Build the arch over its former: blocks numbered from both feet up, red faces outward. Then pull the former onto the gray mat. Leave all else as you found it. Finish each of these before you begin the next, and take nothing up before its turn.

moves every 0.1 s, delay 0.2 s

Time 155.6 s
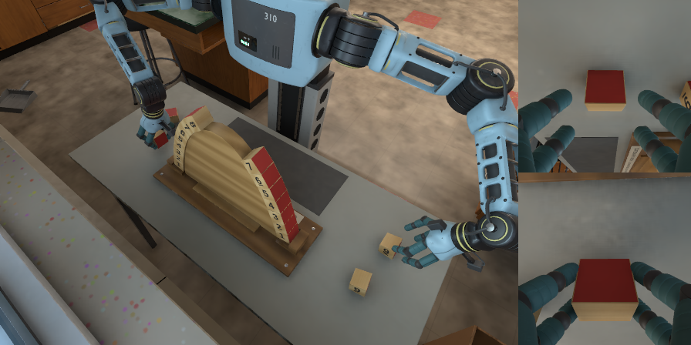C552 R419673429480597517436500423040t518472631i519528631m481528631r481472631e398585482 L593671330464588531435500424055t518536631i519465631m481464631r481535631e620598385

R528430477494500491500
R531430474493499490500e505474492
R532431473493499490500e506473489
R533430473493499490500e507473487
R533430473493500490500e508475485
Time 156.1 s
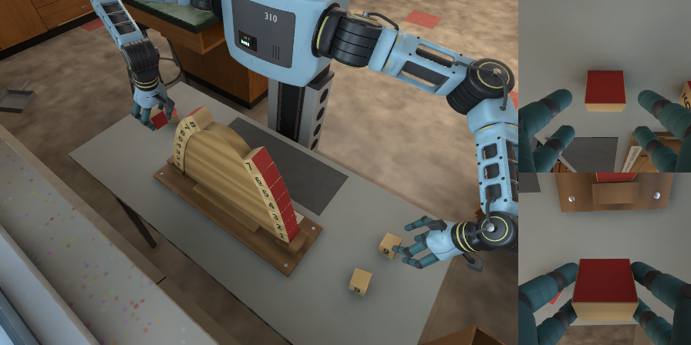C552 R429644420490599508436500423040t518472631i519528631m481528631r481472631e399575482 L593671329464588531435500424055t518536631i519465631m481464631r481535631e620598385

R533430473492500489500e509476484
R533430473492500489500e510477483
R534431472492500489500e512476480
R535432471492500489500e514477477
R539438468491499489500e517478473
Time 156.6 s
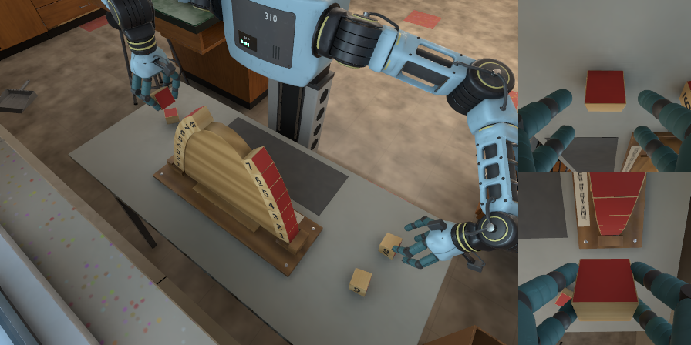C552 R443615408504600498436501423040t518472631i519528631m481528631r481472631e403564475 L593671329464588531435500424055t518536631i519465631m481464631r481535631e620598385

R545446463490499489500e519481468
R552461458490499488500e521486463
R557478453490500488500e523492459
R559495450490500488500e524499457
R560508449490500488500e525505456
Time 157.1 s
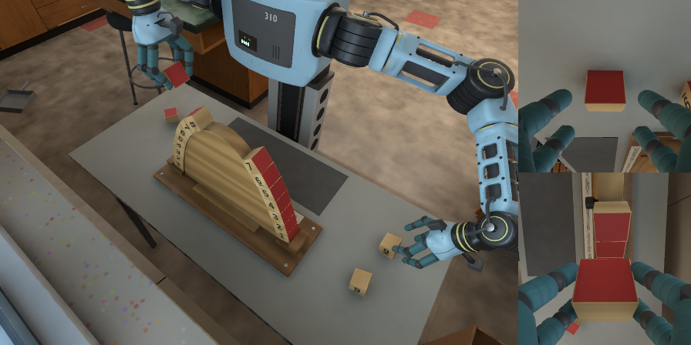C552 R461593393519597486437501422040t518472631i519528631m481528631r481472631e411557462 L593671330464588531435500424055t518536631i519465631m481464631r481535631e620598385

R560516450490500489500e526509457
R559521451490500489500e527512458
R552527458491500490500
R540533468493500492500
R525536480494500494500
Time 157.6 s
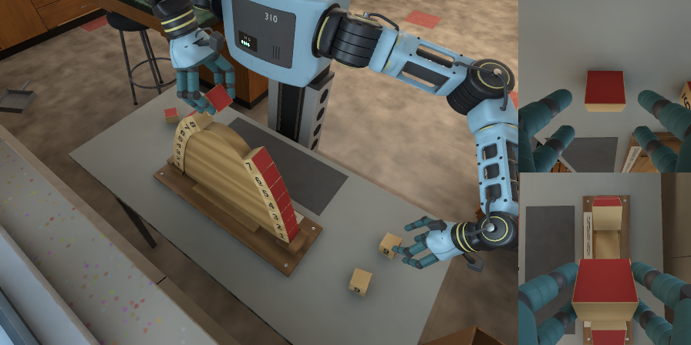C552 R485597371533591475437501422040t518472631i519528631m481528631r481472631e422560444 L593671329464588531435500424055t518536631i519465631m481464631r481535631e620598385

R511533492
R503525499
hold
hold
hold
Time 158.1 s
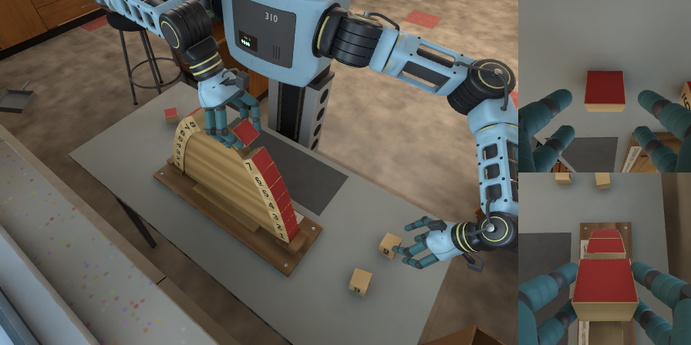C552 R494610364539587470437501422040t518472631i519528631m481528631r481472631e423566440 L593671329464588531435500424055t518536631i519465631m481464631r481535631e620598385

hold
hold
R501505501 L496505505
R503510499500500501500 L491512508
R505513498 L486520512
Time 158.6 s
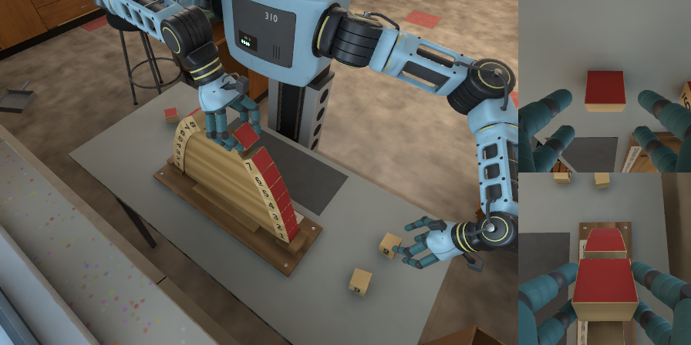C552 R494611363539587469437501422040t518472631i519528631m481528631r481472631e423566439 L593671329464588531435500424055t518536631i519465631m481464631r481535631e620598385

R505511497 L484525514e499494496
R504507498 L488524512e498492493
Rt500506499i500490498m500490498r500510498 L493520508t500494500i500506500m500506500r500494500e496492489
R501501501t500502499i500497499m500496499r500503499 L497513504t500488500i500512500m500512500r500488500e496493491
Rt500499500i500501500m500501500r500499500 L499507502t500488500i500512500m500512500r500488500
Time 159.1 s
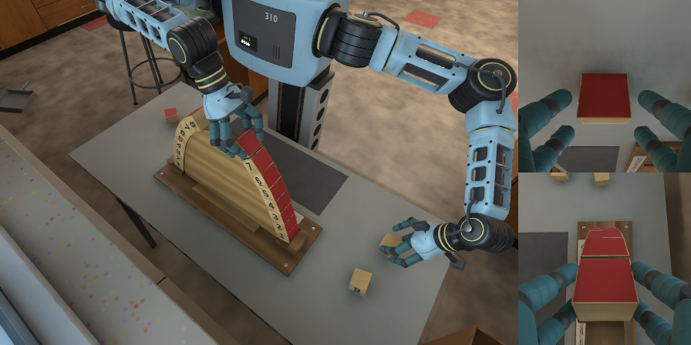C552 R496616362538587469437500422040t518472631i519528631m481528631r481472631e425568437 L588680334464588531435500424055t518536631i519465631m481464631r481536631e619596383

Rt500497500i500503500m500503500r500497500 Lt500488500i500512500m500512500r500488500
R500500501t500495500i500505500m500505500r500495500 Lt500499500i500504499m500504499r500498499
Rt500486500i500514500m500514500r500486500 Lt500496499i500510498m500509498r500493498
Rt500488500i500511500m500512500r500488500 Lt500493497i500515495m500515495r500488496
Rt500492500m500508500r500492500 Lt500491497i500515496m500515496r500486496
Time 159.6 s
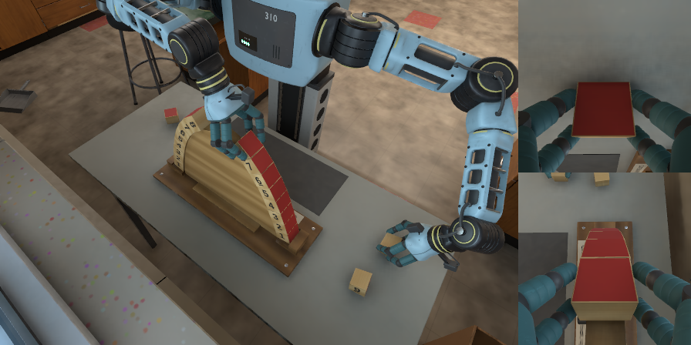C552 R496616362538587469437500422048t518468631i519532631m481532631r481468631e425568437 L588682334464588531435500424041t518528632i519471632m481471632r481528632e619595382

hold
R498495503 L500495501m500513497
R494486506 L500486501e502495502
R486475512501501500500 L499471501
R475464519503504500500 L498456502
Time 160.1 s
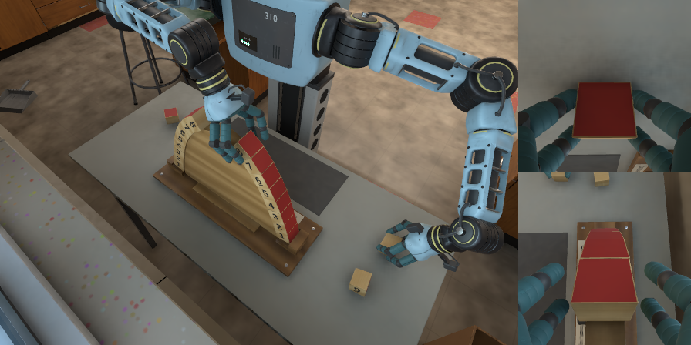C552 R495615362538587469437500422068t518458631i519542631m481542631r481459631e424567438 L588682334464588531435500424040t518528631i519472631m481472631r481528631e619594383

R460463526507512499500 L490445505498500498500
R446468531512521498500e477482535 L479440509496500494500
R435477534516529498500e476484540 L465439513493500491500
R430482535519534498500e478486541 L455441517491500488500
R428485536520536498500e481489541 L449442519490500487500
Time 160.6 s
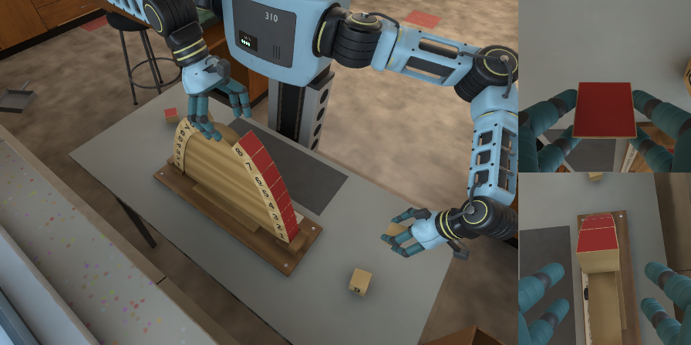C552 R481602371535589471426507433068t518458631i519542631m481542631r481459631e416561450 L584663335467590528435500424040t518528631i519472631m481472631r481528631e623591392

R429486537519537499500 L447443519490499487500
R430488540518538500500 L446443520489499487500
R432492544518539501500 L446444520489499487500
R434498550517540502500e487496546 L445445520489500486500
R438504554516540503500e489499548 L444446521489500486500
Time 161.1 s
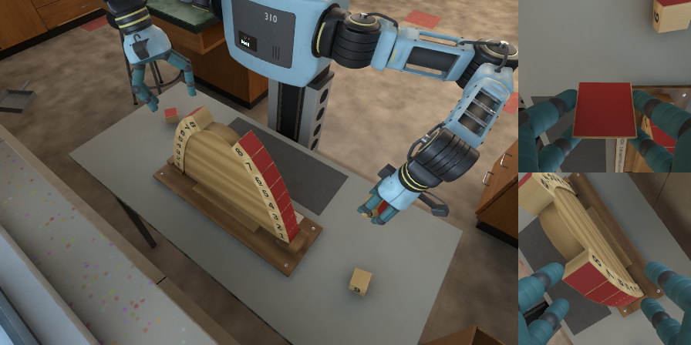C552 R451597386525595479404521483068t518458631i519542631m481542631r481459631e408558469 L563639342485598513436500423040t518528631i519472631m481472631r481528631e623589390

R442509558515540504500e490503551 L442448521489500486500
R447514561514540504500e492509552 L440450522489499487500
R450517564513540505500e493514553 L438454523489499487500e432476432
R453520565512539505500e496519553 L436457524489500487500e420465439
R455520563511538506500e498522550 L434461524488500486500e412450453
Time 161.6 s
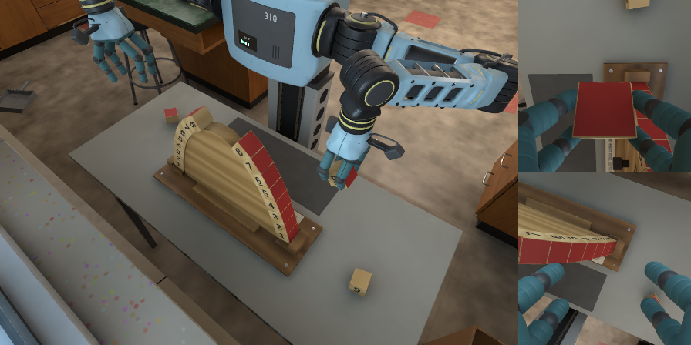C552 R427600409512599489411516542068t518458631i519542631m481542631r481459631e403560491 L540617350505600497437501423040t518528631i519472631m481472631r481528631e605584365

R458519560509536506500e501523546 L432464525488500486500e408439470
R465515551507531506500 L432466525488499486500e406434488
R474512539506523505500 L432468525488499486500e406434506
R484508525504515503500 L433473525488499487500e409438522
R492504513 L435480525488500488500e414444535
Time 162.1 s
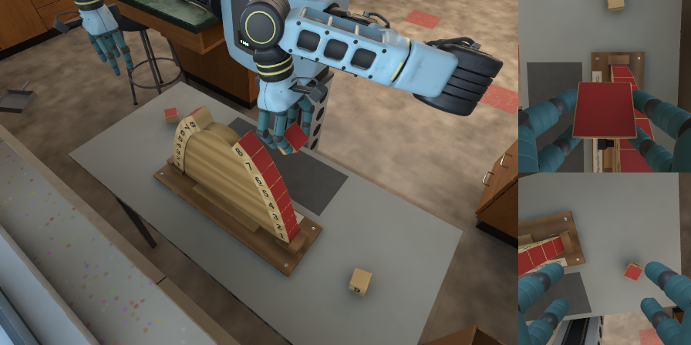C552 R409607433502600497443503582068t518458631i519542631m481542631r481458631e403569510 L512602359526595481437501422040t518528631i519472631m481472631r481528631e567560352

L446496522490500491500e429456539
R500499502501501501500 L462515517493500495500e450470534
L478527512497500498500e469482525
L489529507e482488518
L495522504e489492512
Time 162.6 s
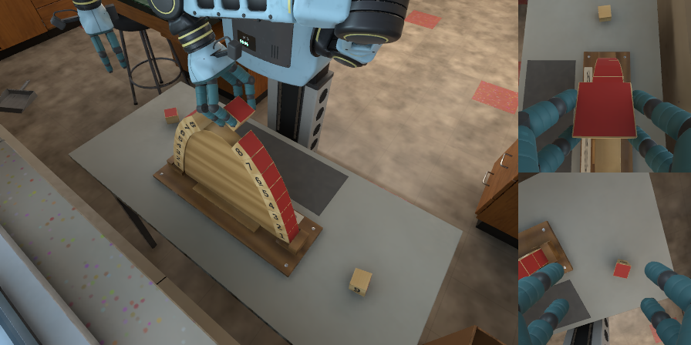C552 R405609438500600500451500587068t518458631i519542631m481542631r481458631e404571512 L489599368540586469438501422040t518528631i519472631m481472631r481528631e540543366

hold
hold
hold
hold
hold
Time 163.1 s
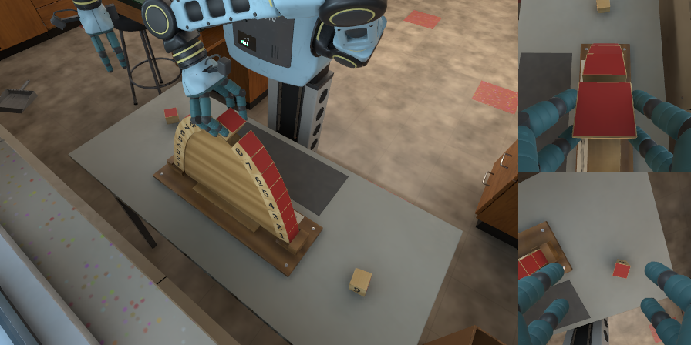C552 R405609438500600500451499587068t518458631i519542631m481542631r481458631e404571512 L486606369540586469437501422040t518528631i519472631m481472631r481528631e537541369

hold
hold
R503499499 L503500499
hold
hold
hold
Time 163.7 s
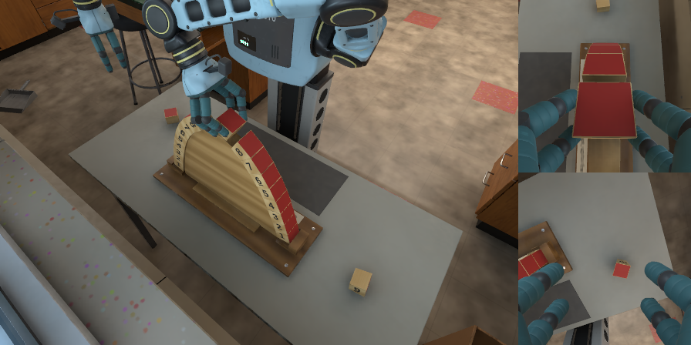C552 R405609437500600500451499587068t518458631i519542631m481542631r481458631e404571512 L487606369540586469437500422040t518528631i519472631m481472631r481528631e538541368

L502500500
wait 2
L502505500
L503510499
L505512498
L506510497
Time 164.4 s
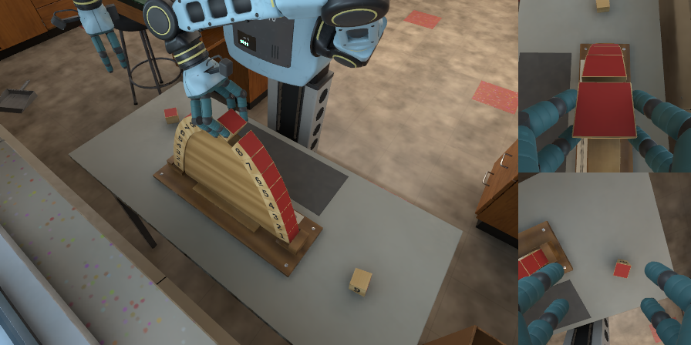C552 R406609437500600500451500587068t518458631i519542631m481542631r481458631e404571512 L487607369540586469437500422040t518528631i519472631m481472631r481528631e537542368

L506506497499500501500
Lt500494499i500510498m500510498r500490498
L503501499t500498499i500504499m500503499r500497499
L502500499500500500500t500501500i500499500m500499500r500501500
L502500499t500503500i500497500m500497500r500503500
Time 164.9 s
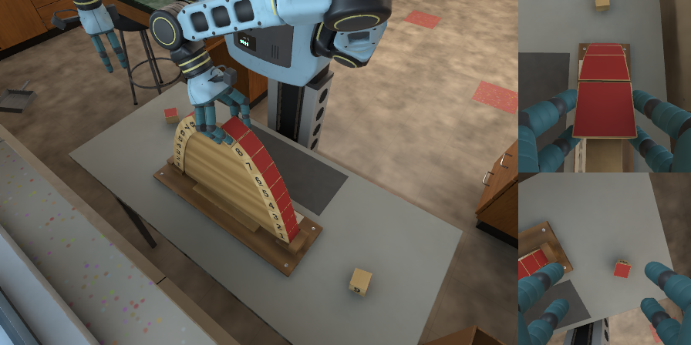C552 R406609437500600500451499587068t518458631i519542631m481542631r481458631e404571512 L488610368539586468437499422040t518528631i519472631m481472631r481528631e538542367

Lt500505500i500495500m500495500r500505500
L502500500t500514500i500486500m500486500r500514500
Lt500511500i500488500m500488500r500512500
Li500492500m500492500r500508500
Lt500502500
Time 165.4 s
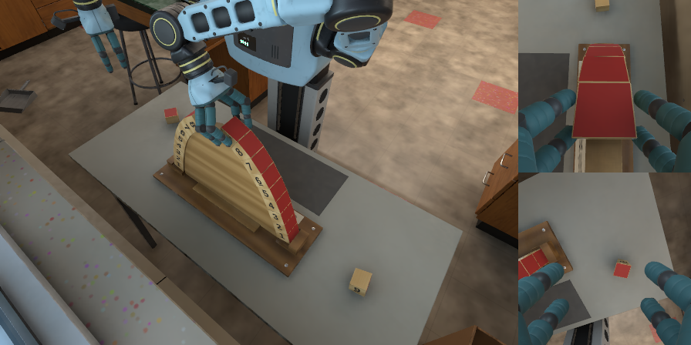C552 R406609437500600500451499587068t518458631i519542631m481542631r481458631e404571511 L489611367540586468437500422058t518538631i519463631m481463631r481537631e539542367

hold
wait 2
L498492503
L494483506
L491468508501500501500
L493459505501500502500
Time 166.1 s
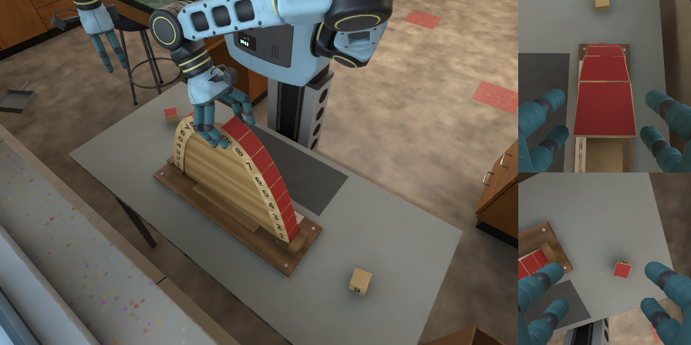C552 R406609437500600500451499587068t518458631i519542631m481542631r481458631e404571512 L488608368539586468437500422067t518542631i519459631m481459631r481541631e538542368

L507459488503499506500
L524468468505498509500
L536483456507498510500e556506481
L538496454506498509500
L531504464505498507500
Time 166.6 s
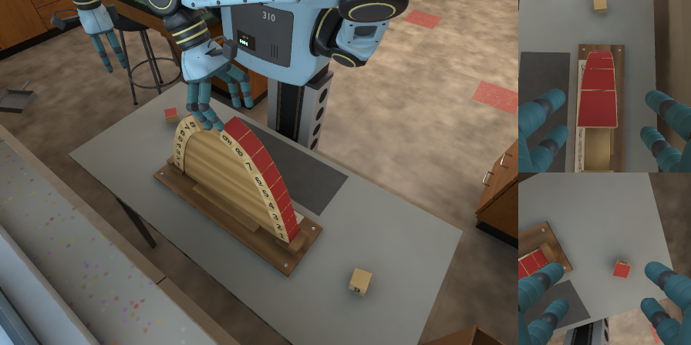C552 R405609437500600500451500587068t518458631i519542631m481542631r481458631e404571511 L491595362532591473439499421067t518542631i519459631m481458631r481542631e550540366

L521506475503499505500
L512505487
hold
hold
hold
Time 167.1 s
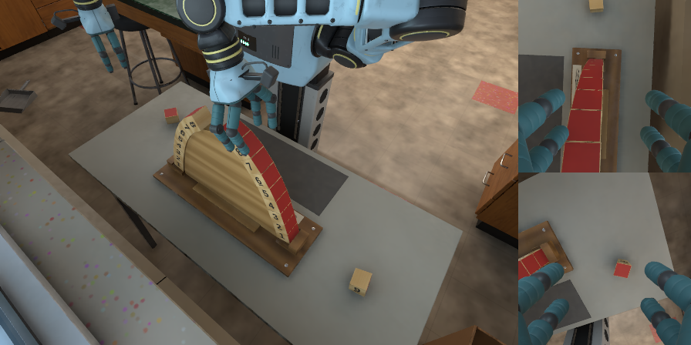C552 R406609437500600500451500587068t518458631i519542631m481542631r481458631e404571512 L499596351526594479440498420067t518542631i519459631m481458631r481542631e562544361

B499500500
B491500500
B476501500
B461502500
L506497506 B451502500
B450502500
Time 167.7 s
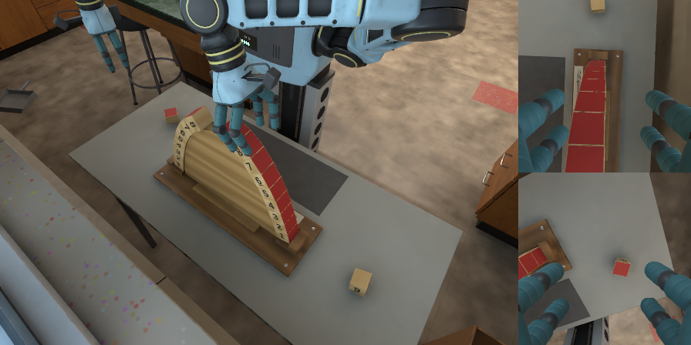C552 R409609441500600501451499587068t518458631i519542631m481542631r481458631e410571519 L503597355526594479440499420067t518542631i519459631m481458631r481542631e569544368

B457502500
B470501500
B487501500
hold
hold
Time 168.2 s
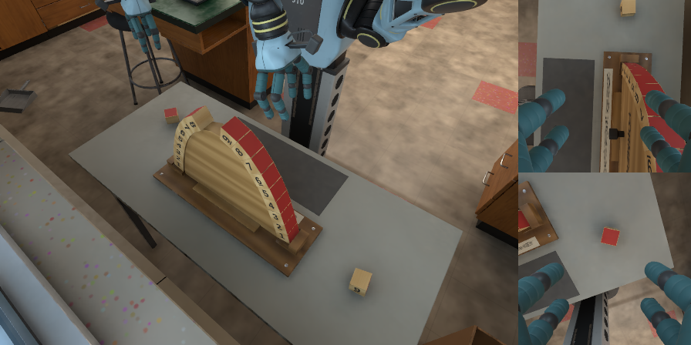C552 R425608459499600500451500587068t518458631i519542631m481542631r481458631e421571532 L518596373525594478440497420067t518542631i519459631m481458631r481542631e580544382

hold
hold
hold
hold
hold
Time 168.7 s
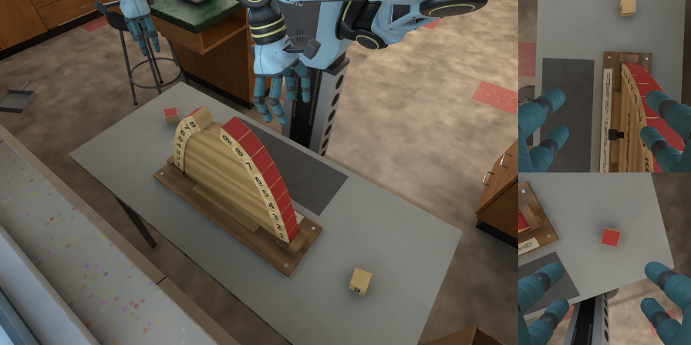C552 R424609458500600500451499587068t518458631i519542631m481542631r481458631e422571532 L518596372526594478440498420067t518542631i519459631m481458631r481542631e580544382

hold
hold
hold
hold
hold
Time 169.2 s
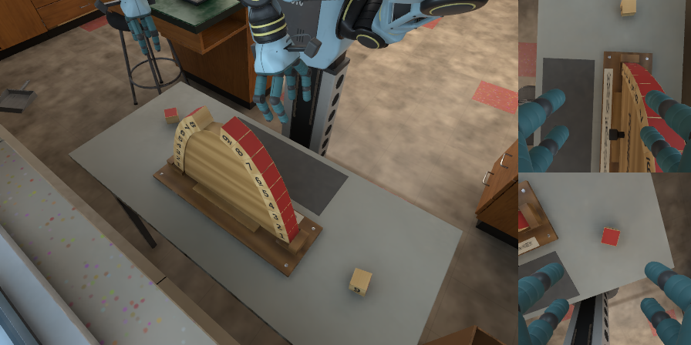C552 R424609458500600501451499587068t518458631i519542631m481542631r481458631e422571532 L518597372526594478440498420067t518542631i519459631m481458631r481542631e580544382

R501504501500504500500t500506500i500495500m500496500r500505500 L505506495501500501500t500494500i500505500m500505500r500495500
R501510501500509500500 L511514488502499503500
R501519502500517500500i500495500m500496500r500505500 L519525478503499505500r500495500
R502525502500524500500 L526534470504499507500t500497500i500504500m500504500r500495500
R502533503500530500500t500505500i500492499m500492499r500508499 L531542463505498508500t500493500i500510499m500510499r500490499
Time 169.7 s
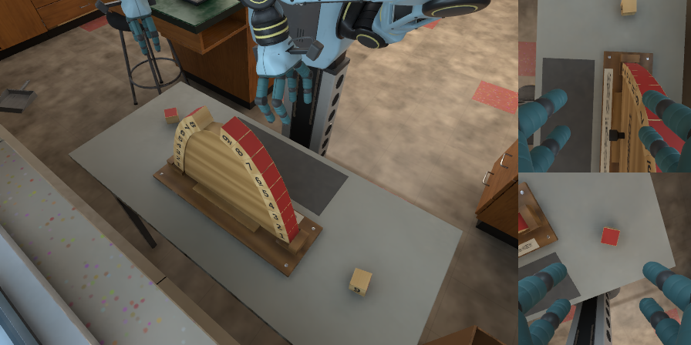C552 R424611458500600500456500590060t518463631i519538631m481539631r481462631e422572533 L519599370524595480440498420059t518537631i519462631m481462631r481538631e584547380

R501537503500534501500t500502500i500497500m500498500r500503500 L534547458506498509500t500500501i500501500m500501500r500499500
R501541504500537501500t500500501i500500501r500499500 L535550456506498509500t500501500
R501542504500538501500t500498500i500503500r500497500 L536551456506498510500
R501542505499538500500i500502500 L537552456506498510500e536547498
R500542505499538500500r500499500 L537551455505498510500e532545501
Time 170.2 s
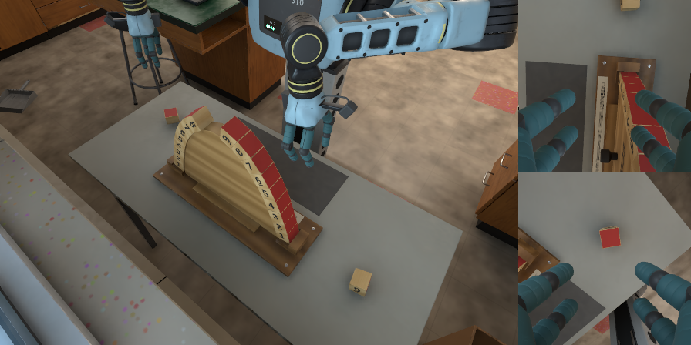C552 R424625459500600501501499600054t518465631i519535631m481535631r481466631e422577535 L532618353513599489443498418053t518535631i519466631m481466631r481534631e601563376

R500541505499539500500 L538552455505498509500r500501500
R500542504500539500500 L538551455505498509500
R500542504500539500500 L537551455506498509500
R500542504500538500500 L537551455506497509500
R501542505499538500500 L537551454506497509500
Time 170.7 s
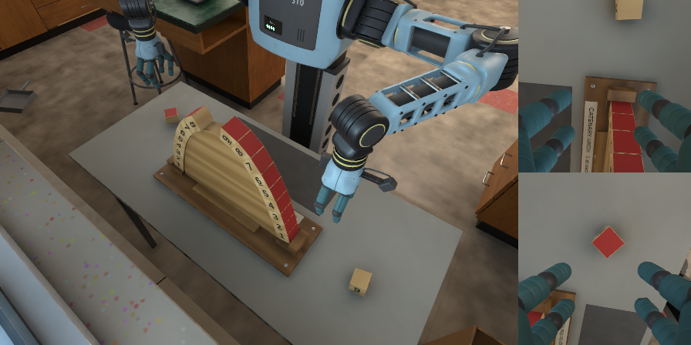C552 R424643461500600501554499584056t518464631i519536631m481536631r481464631e422582537 L546639334499600499445499416055t518536631i519464631m481464631r481536631e611578377

R501540505499537500500 L536550455505497510500
R501537505499534500500 L534547458504498509500
R500531504500529500500 L530541463504498508500
R500524503500522500500 L523532471503499506500
R500517503500516500500e498506496 L516523479501499504500
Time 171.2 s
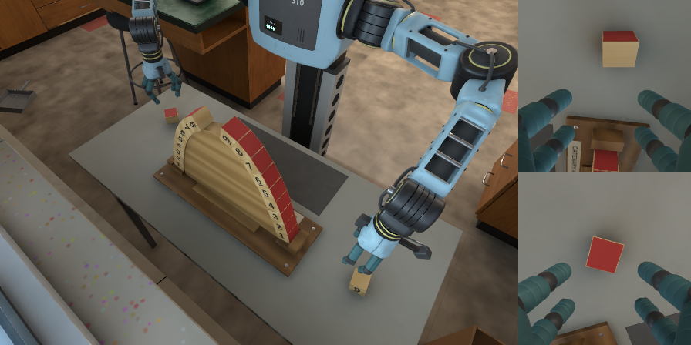C552 R424661462500600500589500545056t518464631i519536631m481536631r481464631e421585536 L561661316486599509448501414055t518536631i519464631m481464631r481536631e606585373

R500510502e498505499 L509513488
L504505494499499501500
hold
hold
hold
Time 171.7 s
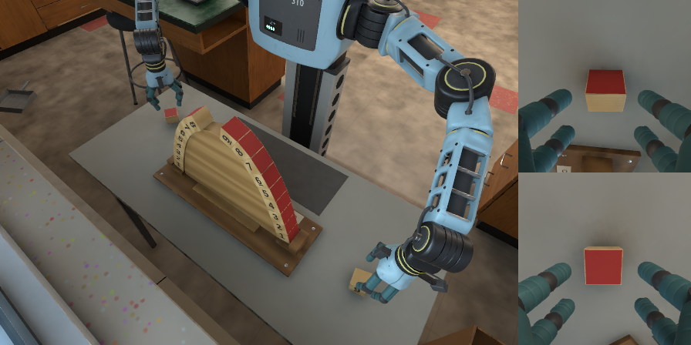C552 R424666463500600500596500528056t518464631i519536631m481536631r481464631e421587535 L566668309481598511449500414055t518536631i519464631m481464631r481536631e600589371

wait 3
R500500502500501501500 L499498502
hold
hold
R500500501500500500500
hold
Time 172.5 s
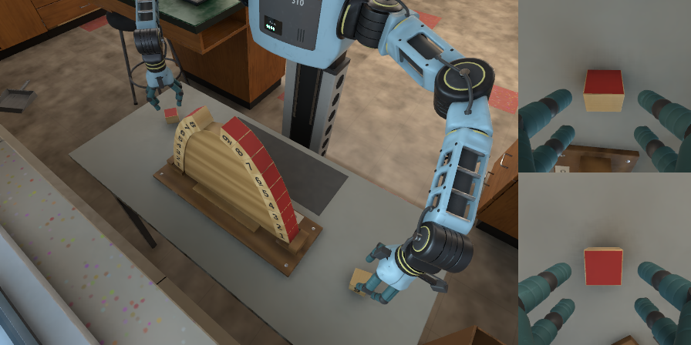C552 R424666463500600500596500527056t518464631i519536631m481536631r481464631e421587535 L566668309481598511449500414055t518536631i519464631m481464631r481536631e600589371

hold
L499505502
L498512503
L496520505
L495525505
L494528505
